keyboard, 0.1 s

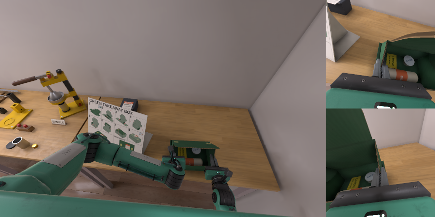R 273 734 304, 7 23 97, 100 1 -8, 2. L 54 728 320, 3 66 75, 100 -1 -4, 2. Base. Camera 1733, 0 74 67, 100 0 0

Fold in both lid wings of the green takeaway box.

R> x2 L> r2 s3 z40
